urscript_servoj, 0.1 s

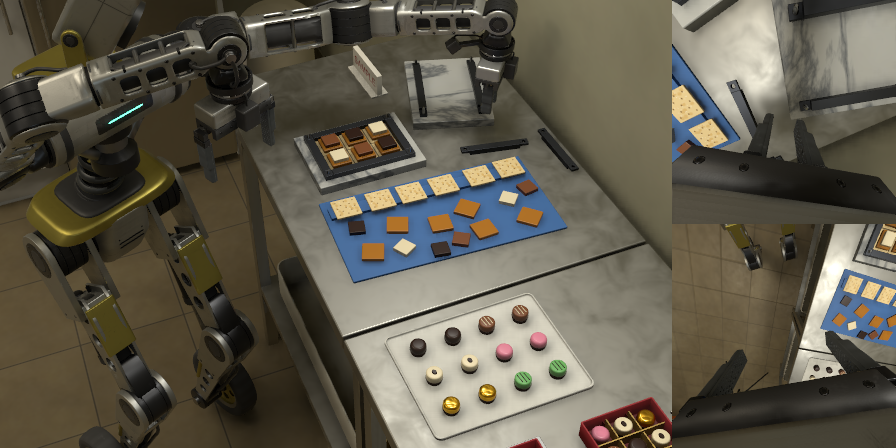R joints 136 4 -105 70 136 -97 63, 402 22 315, 0 0 -100, 0 100 0, 110. L joints 81 66 -64 36 72 -100 -7, 413 651 72, -5 -1 -100, -41 91 1, 30. Torso joints 398. Base. Camera 1409 -709 1329, -53 49 -69, 71 71 -4
servoj([2.3739, 0.0732, -1.8263, 1.2239, 2.3791, -1.6975, 1.0971]) # right
rq_move(0) # right
servoj([1.4215, 1.1437, -1.1249, 0.6259, 1.2606, -1.7427, -0.1288]) # left
rq_move(186) # left
set_torso([0.398])
set_base([0.000, 0.000, 0.0000])

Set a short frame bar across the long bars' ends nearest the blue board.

servoj([1.3698, 1.1652, -1.0724, 0.7346, 1.2690, -1.7089, 0.1075]) # left
set_base([0.000, 0.000, 0.0002])
